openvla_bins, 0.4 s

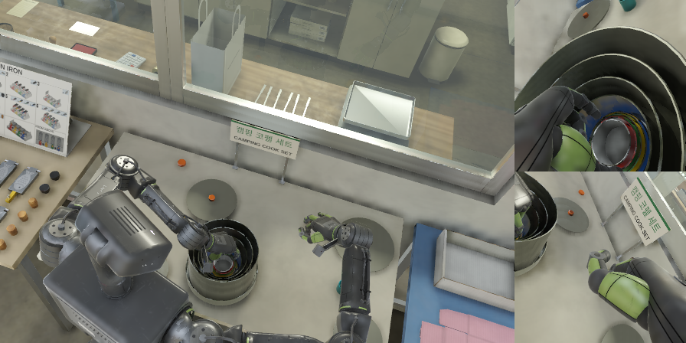R 180 219 1368, -9 61 79, -45 -73 52, 3, tips 53 88 73, 21 83 125, 4 128 120, -13 80 122, -35 119 90. L -111 293 1487, -11 62 78, -92 24 -31, 47, tips 15 -4 125, 15 -88 125, 6 -44 63, -10 -42 56, -22 -42 51. Base. Camera 1441, 9 -61 -78

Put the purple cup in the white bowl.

128 128 128 128 128 128 8 128 128 128 128 128 128 128 128 128 128 128 128 128 128 128 128 126 125 128 128 128 139 128 127 128 128 128 128 128 128 134 128 129 132 128 129 132 128 128 128
